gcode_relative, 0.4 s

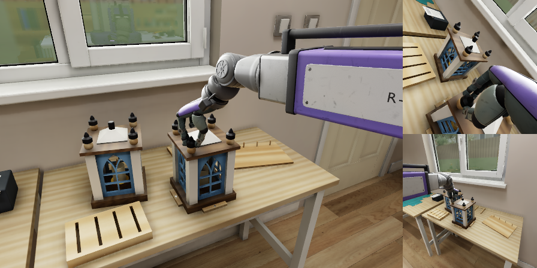R 651 181 227, 1 -1 -100, 86 51 0, 16, tips 9 32 121, 24 62 123, 6 63 123, -8 28 64, -17 31 56. Base. Camera 84 392 550, 82 -35 -44, -39 -92 1

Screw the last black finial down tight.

G91 G1 X0.2 Y0.6 Z-1.1 A0.0 B0.0 C0.0 S1.2
M100 (thumb) 2.8 1.0 0.0
M100 (index) -0.6 -0.9 -0.9
